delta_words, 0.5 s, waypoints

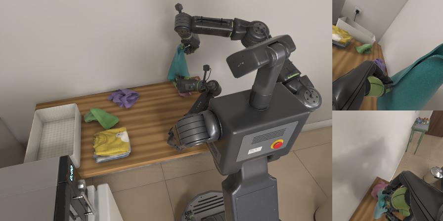R 67 612 1055, -39 82 42, 90 24 36, 0, tips 9 38 125, 21 52 126, 4 54 128, -13 47 122, -28 49 110. L 36 777 1030, -33 25 91, 94 -1 35, 0, tips 14 -40 125, 20 -52 126, 4 -50 126, -13 -47 122, -28 -49 110. Base. Camera 1863, -2 71 71, 100 3 0

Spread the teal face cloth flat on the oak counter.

R right 1 near 1 tipaway 0 close 1t509524491i499489495m500489495r500500500l500500500 L right 1 near 1 tipaway 0t504476490i499514495m501507496r500500500l500500500 B500500500
